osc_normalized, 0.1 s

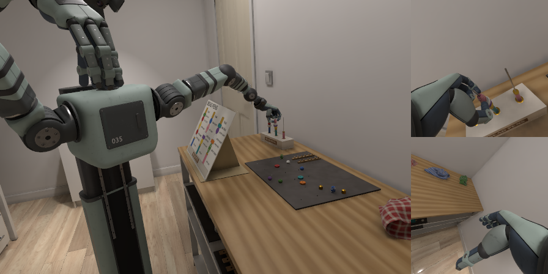R 516 -221 467, 0 0 -100, 100 0 0, 81, tips 13 -10 103, 18 89 104, 3 90 105, -11 90 102. L 141 831 121, 30 0 -95, -25 -97 -8, 12, tips 14 -21 91, 14 -56 92, 5 -36 60, -8 -35 52. Base. Camera 886 -377 482, -70 65 -28, 70 71 -9

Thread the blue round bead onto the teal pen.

[0.000, 0.000, 0.000, 0.000, 0.000, 0.000, -1.00, 0.000, 0.000, 0.000, 0.000, 0.000, 0.000, 0.000, 0.000, 0.000, 0.000, 0.000, 0.000, -0.002, -0.001, 0.006, 0.000, 0.000, 0.000, 0.70, 0.000, 0.000, 0.000, 0.000, 0.000, 0.000, 0.000, 0.000, 0.000, 0.000, 0.005, 0.007, 0.000, 0.000, 0.000]
